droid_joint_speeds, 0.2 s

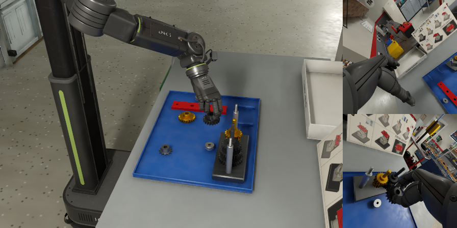R joints 81 60 -113 97 39 -68 110, 531 -389 145, 2 -2 -100, 64 -77 2, 18, tips 13 25 104, 20 56 105, 5 55 105, -9 36 47, -18 35 43. L joints 135 0 -113 88 -80 68 -95, 500 -102 486, 0 0 -100, -100 0 0, 81, tips 13 10 103, 18 -89 104, 3 -90 105, -11 -90 102, -24 -88 86. Torso joints 885. Base. Camera 644 -1302 797, -20 79 -58, 98 22 -4

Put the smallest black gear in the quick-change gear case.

[0.23, -0.13, 0.15, -0.64, 0.45, 0.04, -0.56, 0.96, 0.000, 0.000, 0.000, 0.000, 0.000, 0.000, 0.000, 0.000, 0.000, 0.000, 0.000, 0.000, 0.000, 0.000, 0.000, 0.00, 0.00, 0.00, 0.00, 0.00, 0.00, 0.00, 0.00, 0.000, 0.000, 0.000, 0.000, 0.000, 0.000, 0.000, 0.000, 0.000, 0.000, 0.000, 0.000, 0.000, 0.000, 0.000, 0.000, 0.000, 0.000, 0.00]
